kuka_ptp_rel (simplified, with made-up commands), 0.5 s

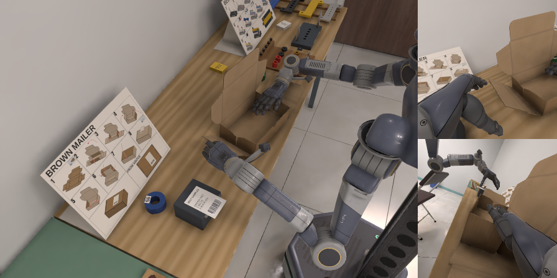R joints 36 51 -65 52 111 -81 -79, 513 -96 11, -18 47 -87, 16 88 44, 29, tips 56 104 74, 27 143 97, 5 153 102, -18 145 97, -40 122 86. L joints 83 34 -61 105 70 -67 -6, 495 280 128, 26 -47 -84, -94 8 -33, 96, tips 15 12 123, 21 -104 125, 4 -106 125, -12 -106 122, -28 -103 103. Torso joints 514. Base. Camera 66 928 1063, 41 -54 -74, -80 -59 -2

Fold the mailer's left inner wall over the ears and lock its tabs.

R: GRIP(30.9)
R: SET_thumb({thumb_x -1.9, thumb_y 1.4, thumb_z -0.1})
R: SET_little({little_x -0.2, little_y 1.6, little_z -3.9})
